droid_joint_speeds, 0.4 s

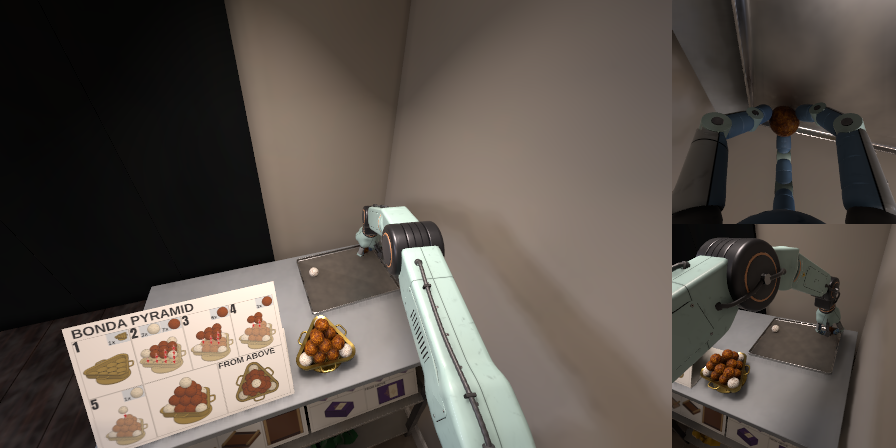R joints 22 65 49 4 36 -86, 705 -302 32, 37 -16 -92, 47 88 4, 30, tips 0 -23 146, 20 12 146, -20 11 146. Torso joints 291. Base. Camera 49 170 739, 72 -37 -59, -46 -89 0

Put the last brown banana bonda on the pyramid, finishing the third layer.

[-0.07, -0.46, 0.71, -0.06, -0.19, 0.14, 0.89, 0.000, 0.000, 0.000, 0.003, 0.003, 0.003, 0.000, 0.000, 0.000, 0.000, 0.000, 0.000, 0.000]
